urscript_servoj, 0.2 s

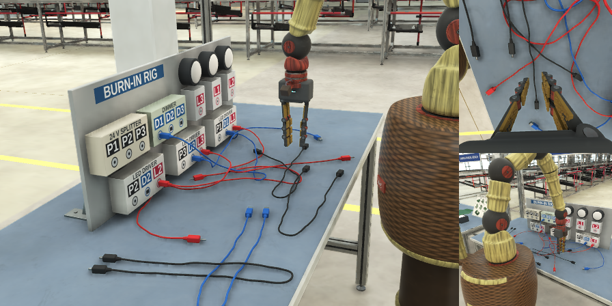R joints 38 15 38 107 0 19 77, 382 -272 67, 0 0 -100, 90 -43 0, 30. Torso joints 276. Camera 572 1162 558, 1 -94 -35, -100 1 -4
servoj([0.6620, 0.2666, 0.6699, 1.8664, 0.0076, 0.3318, 1.3470])
rq_move(197)
set_torso([0.276])

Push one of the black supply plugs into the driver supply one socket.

servoj([0.6498, 0.2733, 0.6627, 1.8528, -0.0459, 0.3398, 1.3485])
